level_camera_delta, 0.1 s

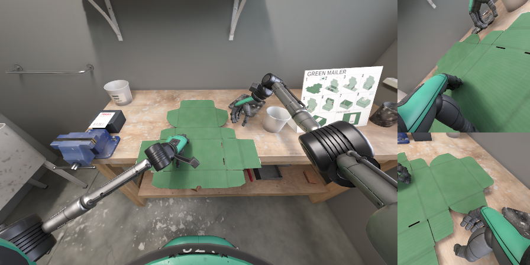R 200 439 502, -9 90 -42, -63 27 73, 40, tips 15 19 124, 21 74 125, 4 74 125, -12 75 122, -28 77 109. L -71 486 350, 1 98 21, -26 21 -94, 96, tips 14 13 123, 21 -106 124, 4 -106 125, -13 -107 122, -28 -104 102. Base. Head 0 43. Camera 503, 0 71 70, 100 0 0

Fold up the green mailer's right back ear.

R499501502500500500499t500500500i500500500m500500500r500501500l500500500 L499509502500500500494t503495502i500500500m500499500 B500500500
